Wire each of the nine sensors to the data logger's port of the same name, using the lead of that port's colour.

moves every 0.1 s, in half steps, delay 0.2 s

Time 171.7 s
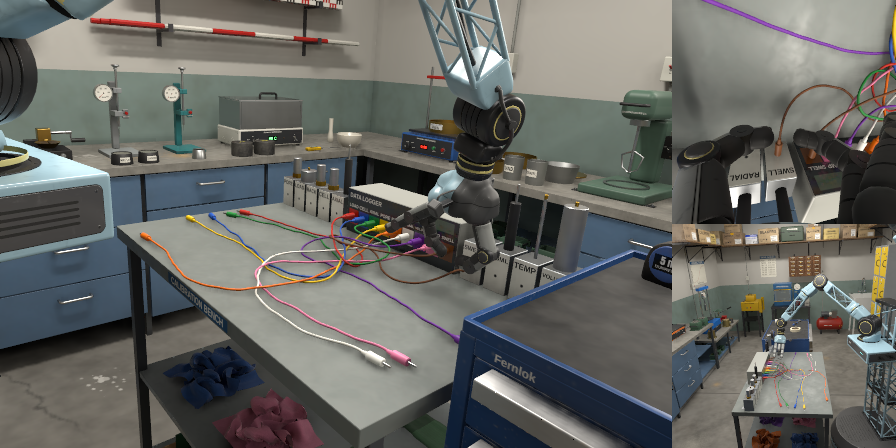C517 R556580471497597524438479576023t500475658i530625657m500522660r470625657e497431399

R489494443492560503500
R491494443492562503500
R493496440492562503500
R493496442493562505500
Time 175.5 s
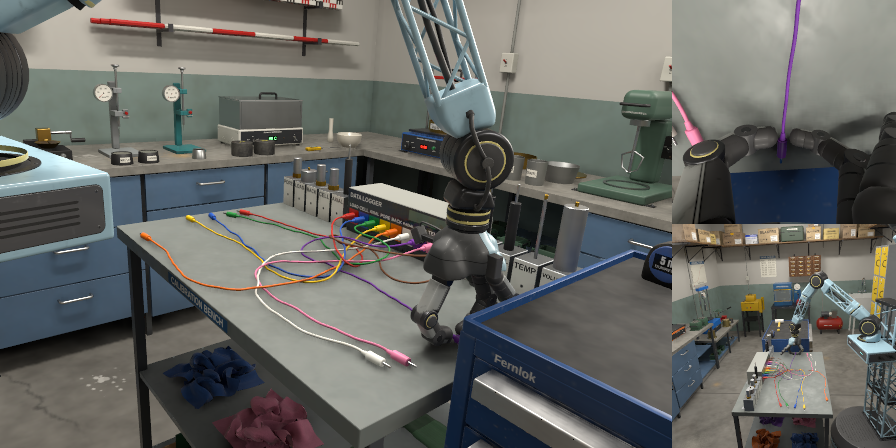C517 R550595428502600502583497555012t500481658i530625657m500516660r470625657e490427419

Rt500504500m500495500
Rt500505499m500495499
Rt500505499m500496500
Rt500500499m500499499
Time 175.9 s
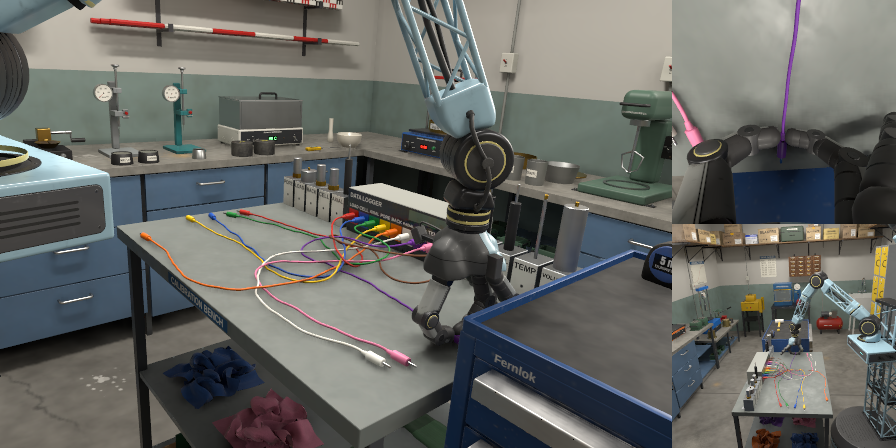C517 R550595428502600502583497555002t500485659i530625657m500510660r470625657e490427419

R500498500t500502498i500498502m500496498r500499501
R500492500t500503498i500495504m500494497r500496504
R500484500i500493506r500494505
R500474500t500504498i500493506m500494497r500493506
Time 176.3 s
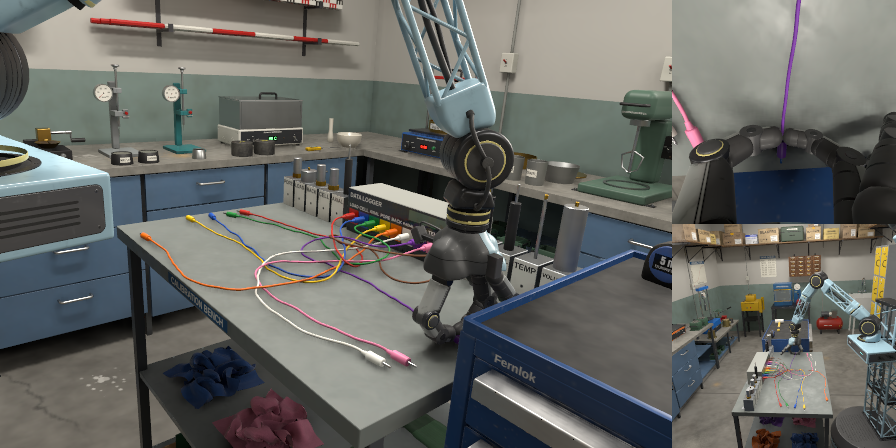C517 R550595428502600502583497555000t500486658i530624658m500508660r470624657e489427419

R500470500i500492506m500493496r500492506
R500478500t500505498i500492506m500492496r500492506
Rt500505497i500493505m500492495r500492506
Ri500492505r500492505
